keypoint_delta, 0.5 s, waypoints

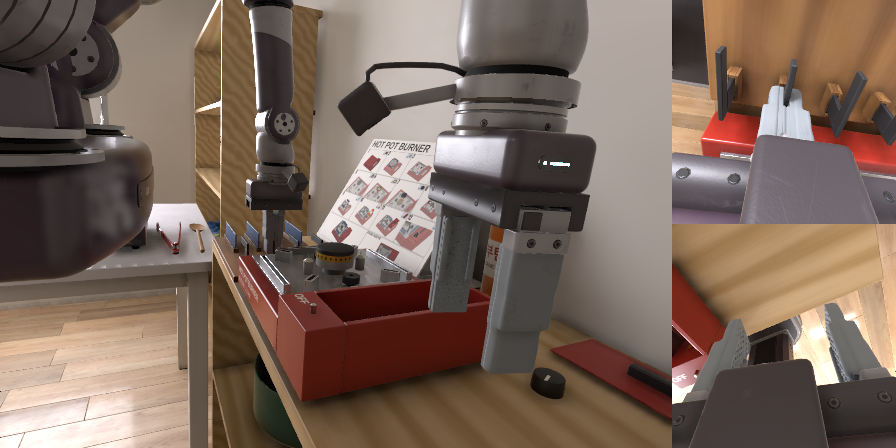R 102 113 242, 0 100 0, 16 0 -99, 69. L -106 208 707, -1 100 -1, 91 1 41, 3. Base. Camera 262, 2 22 98, 100 -7 0

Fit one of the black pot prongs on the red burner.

R500500500 L501467498495501499503501502 B500500500
